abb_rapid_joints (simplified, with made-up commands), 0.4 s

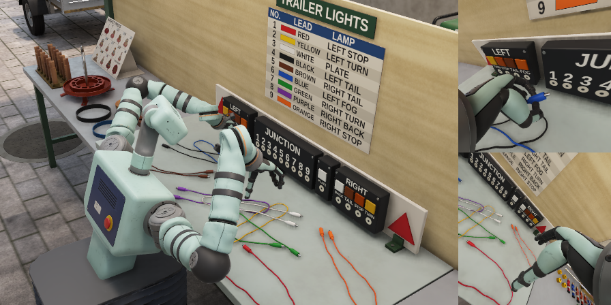R joints -67 92 146 113 164 -131 79, 310 -385 1142, 0 0 -100, 100 0 0, 81, tips 13 -10 103, 18 89 104, 3 90 105. L joints 136 78 -115 111 -131 67 -68, 647 235 910, 34 -40 -85, -66 -74 9, 0, tips 13 -32 89, 18 -50 90, 5 -38 53. Torso joints 97. Base. Camera -393 -1303 1918, 47 73 -50, 84 -54 0
T_ROB_R: MoveAbsJ [-66.8,91.8,145.9,113.3,163.9,-130.6,79.1], v10, fine, tool0;
T_ROB_R: g_MoveTo 80.6;
T_ROB_R: Set_thumb [12.6,-10.3,103.3];
T_ROB_R: Set_index [17.8,89.0,104.3];
T_ROB_R: Set_middle [3.4,89.6,105.3];
T_ROB_L: MoveAbsJ [136.1,77.9,-115.1,110.7,-131.3,66.9,-67.6], v10, fine, tool0;
T_ROB_L: g_MoveTo 0.0;
T_ROB_L: Set_thumb [13.5,-31.8,88.6];
T_ROB_L: Set_index [18.0,-50.2,90.5];
T_ROB_L: Set_middle [5.3,-37.5,52.7];
Set_torso [97.1];
Set_base [0.0,0.0,0.0];

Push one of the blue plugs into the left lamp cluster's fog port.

T_ROB_L: MoveAbsJ [136.0,78.3,-116.7,108.3,-133.7,76.8,-59.3], v150, fine, tool0;
T_ROB_L: Set_thumb [17.2,-37.7,86.6];
T_ROB_L: Set_index [15.9,-43.2,87.4];
T_ROB_L: Set_middle [5.3,-38.5,51.7];
